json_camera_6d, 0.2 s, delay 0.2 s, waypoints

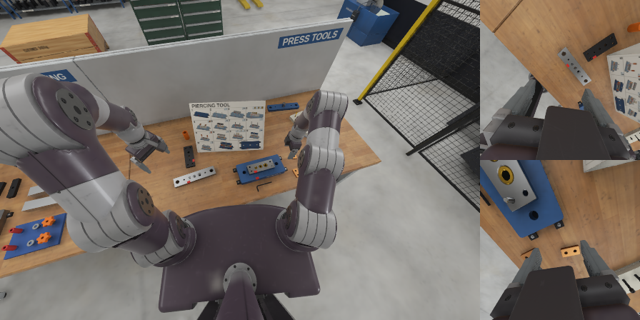R 282 -53 923, -1 50 86, -5 -86 50, 78. L -331 0 637, 0 50 87, 50 -75 43, 94. Base. Camera 863, 0 -50 -86
{"right": {"position": [0.282, -0.053, 0.923], "rotation": [-0.999, 0.039, -0.034, -0.051, -0.863, 0.503], "gripper": 0.078}, "left": {"position": [-0.331, 0.000, 0.637], "rotation": [-0.865, -0.438, 0.246, 0.502, -0.749, 0.432], "gripper": 0.094}, "base": [0.000, 0.000, 0.000]}

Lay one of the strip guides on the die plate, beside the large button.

{"right": {"position": [0.336, -0.058, 0.970], "rotation": [-0.998, 0.053, -0.032, -0.062, -0.865, 0.497], "gripper": 0.078}, "left": {"position": [-0.331, 0.000, 0.637], "rotation": [-0.865, -0.438, 0.246, 0.502, -0.749, 0.432], "gripper": 0.094}, "base": [0.000, 0.001, -0.001]}
